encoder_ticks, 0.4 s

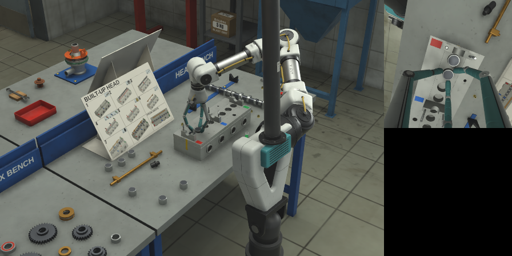R joints 130 48 -124 119 106 -73 66, 541 -219 99, 1 0 -100, 100 -8 0, 32, tips 0 -22 199, 19 11 199, -20 12 199. Torso joints 279. Base. Camera -820 1219 1388, 58 -60 -54, -72 -69 -2
3524,2597,631,3405,3250,1218,2804,32,0,-22,199,19,11,199,-20,12,199,279,0,0,2048

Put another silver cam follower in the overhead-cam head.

3540,2596,647,3399,3273,1196,2793,42,0,-27,199,24,14,199,-24,14,199,279,0,0,2048
